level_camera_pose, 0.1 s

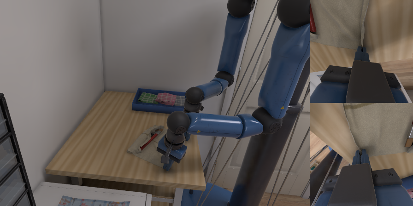R 187 570 807, -3 100 2, -87 -3 50, 7. L 85 564 602, -6 99 16, 84 13 -52, 2. Base. Camera 583, 3 44 90, 100 -6 0
R547643452497600502413497550007 L521641401494599516584513448002 B500500500

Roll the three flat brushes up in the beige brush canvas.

R547643452498600502413497550005 L521641401494599516585513448003
